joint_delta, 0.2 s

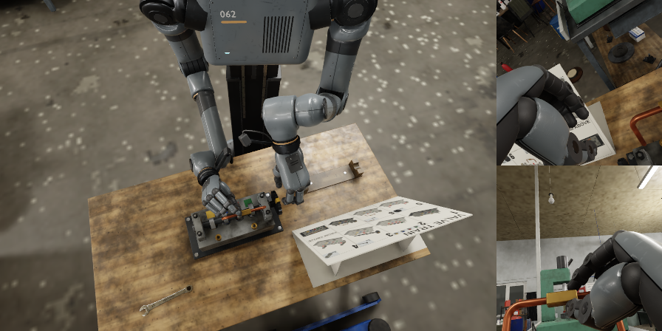R joints -22 -1 -22 96 -20 35 51, 495 -57 1056, 69 70 -16, 51 -32 80, 1, tips 16 34 123, 24 58 125, 6 45 63, -14 42 56. L joints 8 5 -23 133 160 110 -137, 454 66 1106, 4 -6 -100, -89 -45 -1, 27, tips 17 -26 124, 25 -68 125, 6 -69 124, -13 -40 66. Torso joints 829. Base. Camera 720 -25 1819, -43 0 -90, 1 100 0

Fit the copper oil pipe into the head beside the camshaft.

R511535478443600673415499t504516494i499484493m500500501r500500500 L538466468460519484485503t500502500i500498500m500499500r500501500
